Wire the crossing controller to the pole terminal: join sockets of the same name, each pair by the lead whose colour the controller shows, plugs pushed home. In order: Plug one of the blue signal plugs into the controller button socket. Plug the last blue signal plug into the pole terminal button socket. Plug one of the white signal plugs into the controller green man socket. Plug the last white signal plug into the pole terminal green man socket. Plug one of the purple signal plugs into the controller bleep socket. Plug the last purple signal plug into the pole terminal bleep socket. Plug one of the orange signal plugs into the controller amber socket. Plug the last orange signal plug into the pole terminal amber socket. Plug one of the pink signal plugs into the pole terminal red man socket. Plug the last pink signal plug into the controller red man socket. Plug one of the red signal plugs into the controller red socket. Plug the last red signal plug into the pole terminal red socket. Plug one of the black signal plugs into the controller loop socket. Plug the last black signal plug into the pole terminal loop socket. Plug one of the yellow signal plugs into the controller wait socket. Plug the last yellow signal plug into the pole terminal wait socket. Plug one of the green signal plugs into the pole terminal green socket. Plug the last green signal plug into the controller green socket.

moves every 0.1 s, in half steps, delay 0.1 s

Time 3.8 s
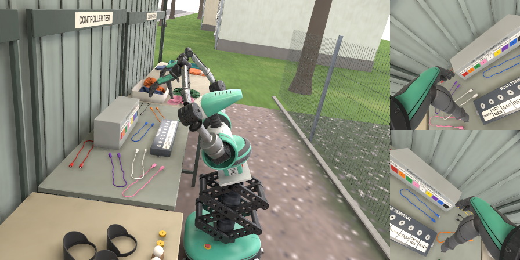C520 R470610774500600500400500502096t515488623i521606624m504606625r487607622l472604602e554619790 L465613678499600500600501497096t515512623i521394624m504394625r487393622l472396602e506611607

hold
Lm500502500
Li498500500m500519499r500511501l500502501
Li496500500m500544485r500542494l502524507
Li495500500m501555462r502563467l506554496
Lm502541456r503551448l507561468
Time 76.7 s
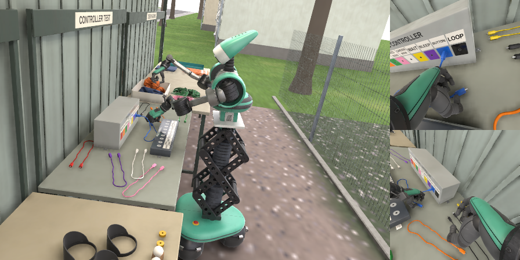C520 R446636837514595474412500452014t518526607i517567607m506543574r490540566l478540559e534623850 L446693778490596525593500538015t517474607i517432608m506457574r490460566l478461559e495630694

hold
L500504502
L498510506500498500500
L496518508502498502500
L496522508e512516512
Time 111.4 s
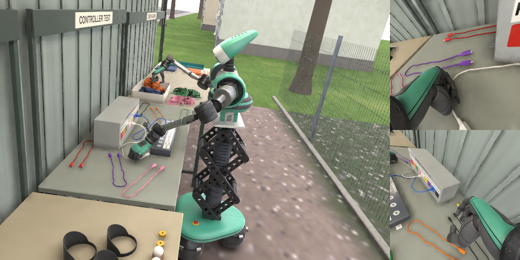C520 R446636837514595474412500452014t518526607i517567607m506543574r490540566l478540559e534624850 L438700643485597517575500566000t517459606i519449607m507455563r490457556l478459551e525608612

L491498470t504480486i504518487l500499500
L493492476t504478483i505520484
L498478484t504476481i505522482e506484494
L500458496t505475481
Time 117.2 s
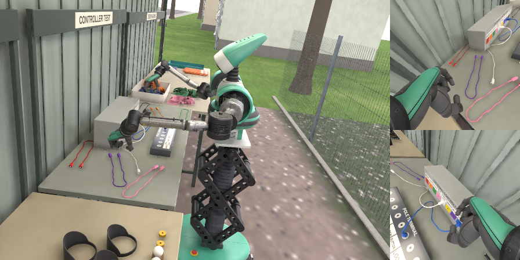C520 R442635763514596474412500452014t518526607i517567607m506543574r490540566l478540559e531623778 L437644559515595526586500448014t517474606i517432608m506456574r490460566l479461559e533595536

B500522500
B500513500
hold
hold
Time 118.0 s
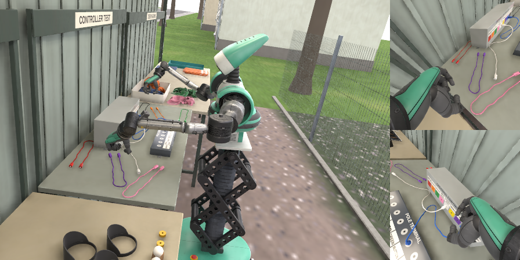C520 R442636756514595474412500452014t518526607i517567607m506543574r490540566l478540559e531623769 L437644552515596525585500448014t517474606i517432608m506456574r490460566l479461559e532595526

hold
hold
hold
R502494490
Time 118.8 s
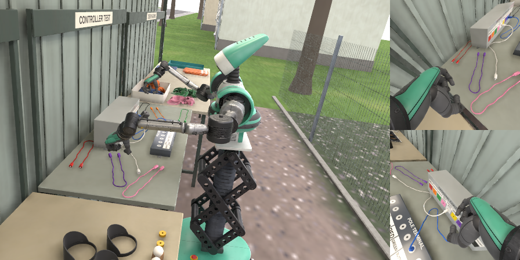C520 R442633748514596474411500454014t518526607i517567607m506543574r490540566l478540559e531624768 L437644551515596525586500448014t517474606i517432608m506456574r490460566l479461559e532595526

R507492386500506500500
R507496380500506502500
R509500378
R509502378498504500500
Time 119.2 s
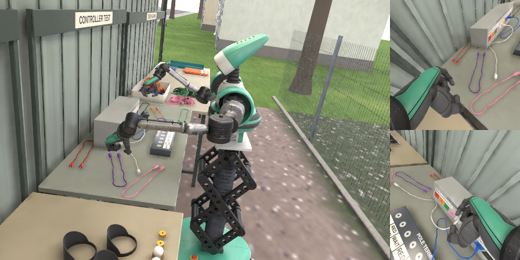C520 R444632724512596474409500458014t518526607i517567607m506543574r490540566l478540559e530628766 L437644551515596525586500448014t517474606i517432608m506456574r490460566l479461559e532595526

R507504380498506500500
R507508380
R507510380500504500500
R509512380500504500500
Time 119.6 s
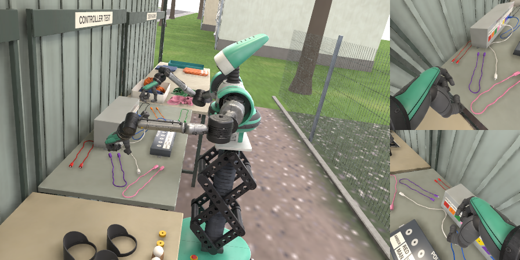C520 R446634699511596473408500460014t518526607i517567607m506543574r490540566l478540559e524632760 L437644551515596525585500448014t517474606i517432608m506456574r490460566l479461559e532595526

R509514380500504502500
R507520380500504502500
R507522382500504500500
R509526382498504500500
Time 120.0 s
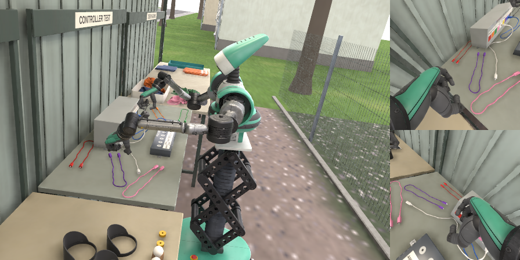C520 R447637674510596474407500463014t518526607i517567607m506543574r490540566l478540559e515636750 L437644551515596525585500448014t517474606i517432608m506456574r490460566l479461559e532595526

R509528384498504500500
R507532384500504502500
R507536386500504502500
R509542388500504500500
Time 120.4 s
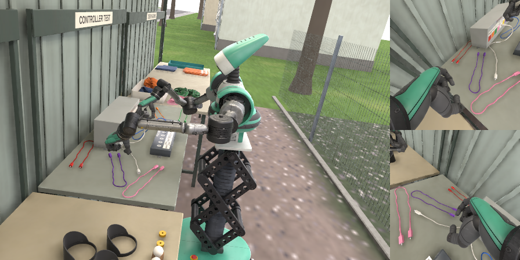C520 R448644649510596474406500466014t518526607i517567607m506543574r490540566l478540559e507640735 L437644551515596525585500448014t517474606i517432608m506456574r490460566l479461559e532595526

R509548392500504500500
R507556394500506502500
R507566400
R507576408500506500500
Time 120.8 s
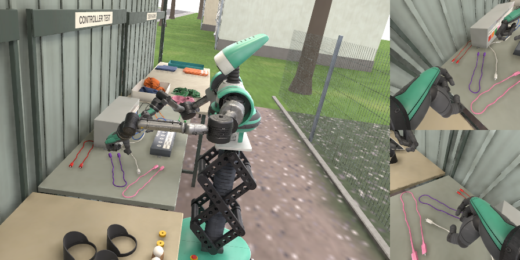C520 R450654627509596474405500469014t518526607i517567607m506543574r490540566l478540559e504644719 L437644551515596525586500448014t517474606i517432608m506456574r490460566l479461559e532595526

R506586420500506500500
R504600436
R503610454
R503608474498502502500e524520485
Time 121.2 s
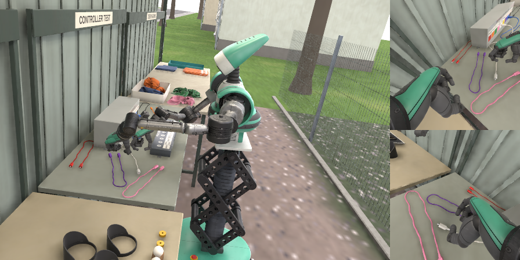C520 R451676610508596474404500472014t518526607i517567607m506543574r490540566l478540559e508649705 L437644551515596525585500448014t517474606i517432608m506456574r490460566l479461559e532595526

R502596488
R500572500
R500546502
R500522502
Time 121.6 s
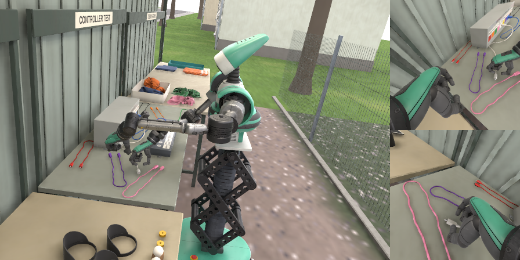C520 R451690608507596473404500472014t518526607i517567607m506543574r490540566l478540559e511651704 L437644551515596525586500448014t517474606i517432608m506456574r490460566l479461559e532594526

hold
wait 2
R500500502
R498504500
R498508500500502500500
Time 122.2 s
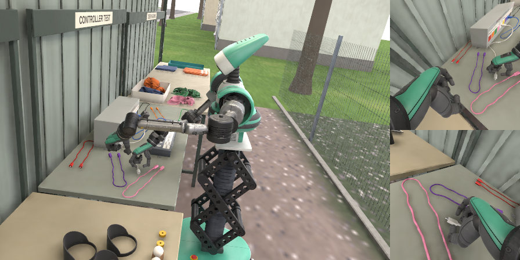C520 R451692608507596473404499473014t518526607i517567607m506543574r490540566l478540559e512652704 L437644551515596525586500448014t517474606i517432608m506456574r490460566l479461559e532594526

R498510498
R498510498500502500500
R498510500500502500500
R498510500
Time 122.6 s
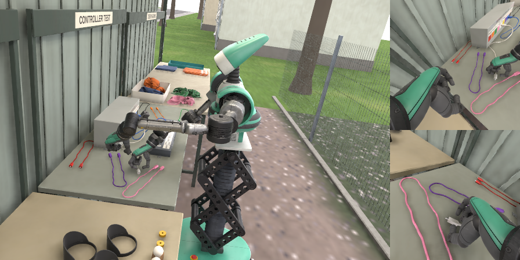C520 R450694608507596473403499474014t518526607i517567607m506543574r490540566l478540559e512652703 L437644551515596525586500448014t517474606i517432608m506456574r490460566l479461559e532594526

R498510500
R500510500
R502510500
R502510500
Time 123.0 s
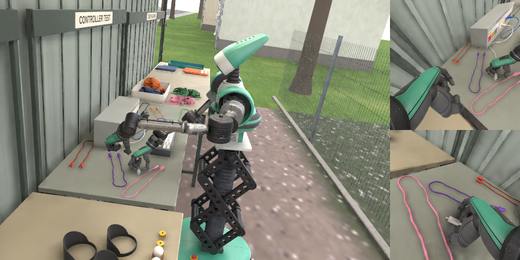C520 R450697608507596473403500474014t518526607i517567607m506543574r490540566l478540559e512652702 L437644551515596525585500448014t517474606i517432608m506456574r490460566l479461559e532594526

R500510500
R500510502
R500510502
R500512502
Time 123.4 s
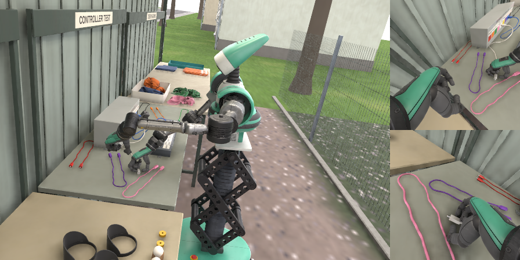C520 R450699608507596473403500474014t518526607i517567607m506543574r490540566l478540559e513653702 L437644551515596525586500448014t517474606i517432608m506456574r490460566l479461559e532594526

R500510500
R500498500
R500498500
Rt499500500
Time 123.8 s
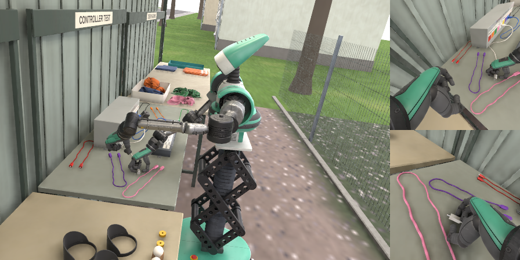C520 R450699608507596473403500474014t518526606i517567607m506543574r490540566l478540559e513653702 L437644551515596525586500448014t517474606i517432608m506456574r490460566l479461559e532594526

hold
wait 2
Rt500503500i500497500
Rt500505500i500495500
R498500500
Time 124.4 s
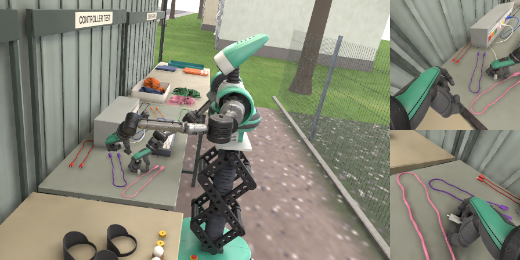C520 R450700608507596473403499474013t517527606i517567607m506543574r490540566l478540559e513653702 L437644551515596525586500448014t517474606i517432608m506456574r490460566l479461559e532594526

Ri501495500
Ri501495500
Rt500501500i500495500
Rt501502498i501496498
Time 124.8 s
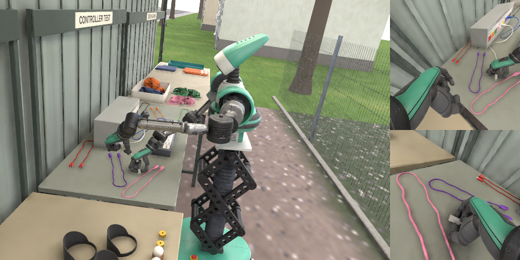C520 R450700608507596473403499474006t517531606i518561608m506543574r490540566l478540559e513653702 L437644551515596525586500448014t517474606i517432608m506456574r490460566l479461559e532594526

Rt502512494i502488493m500500497r500500497l501500498
Rt503521487i504481486
Rt503523486i505479485m500500497r500500497l501500497
Rt503525485i505479486m500500497r500500497
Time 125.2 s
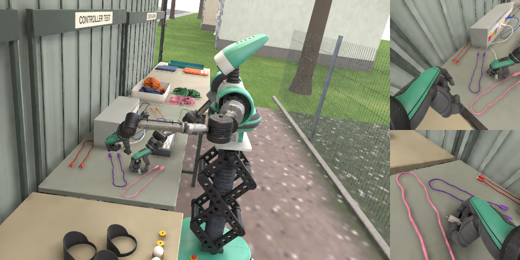C520 R450700608507596473403499474002t518533605i519558606m506543572r490540564l479540558e513653702 L437644551515596525586500448014t517474606i517432608m506456574r490460566l479461559e532594526

Rt503524486i504479487m500500497r500500497l500500498
Rm500500497r500500497l500500498
Ri505478485m500500497r500500497l500500498
hold
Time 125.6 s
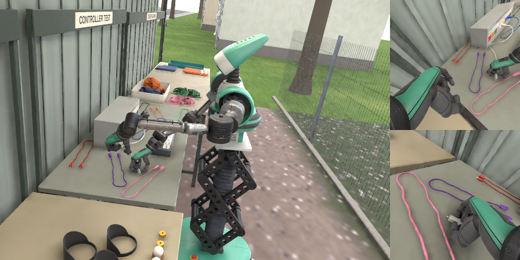C520 R450700608507596473403499474002t518534606i519558607m506543568r490540560l479540555e513653702 L437644551515596525586500448014t517474606i517432608m506456574r490460566l479461559e532594526

Rt503523484m500500497r500501497l500501498
hold
hold
R500488500m500501498r500501499l500501498
